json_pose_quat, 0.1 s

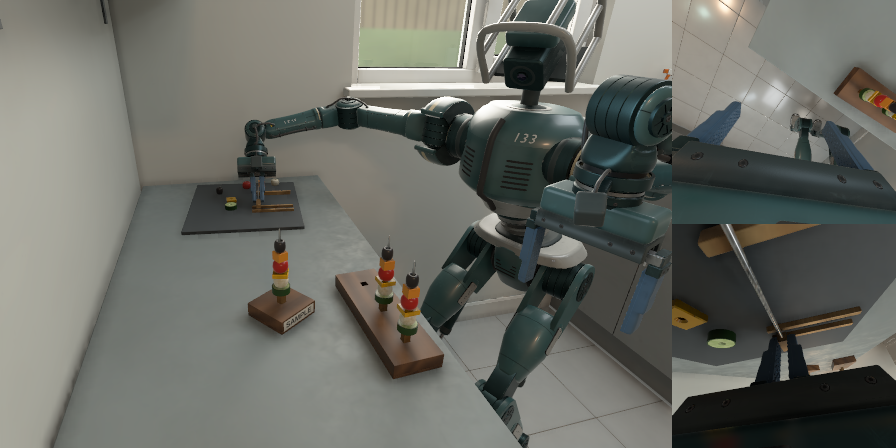R 469 -517 42, 29 58 -76, -89 45 0, 11. L 512 381 232, 0 0 -100, 0 -100 0, 110. Base. Camera 989 547 508, -55 -72 -42, -80 59 3
{"right": {"position": [0.469, -0.517, 0.042], "rotation": [0.292, -0.493, 0.799, 0.181], "gripper": 0.011}, "left": {"position": [0.512, 0.381, 0.232], "rotation": [0.000, -1.000, 0.000, 0.000], "gripper": 0.110}, "base": [0.000, 0.000, 0.000]}

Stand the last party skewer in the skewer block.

{"right": {"position": [0.469, -0.508, 0.081], "rotation": [0.300, -0.520, 0.781, 0.172], "gripper": 0.000}}
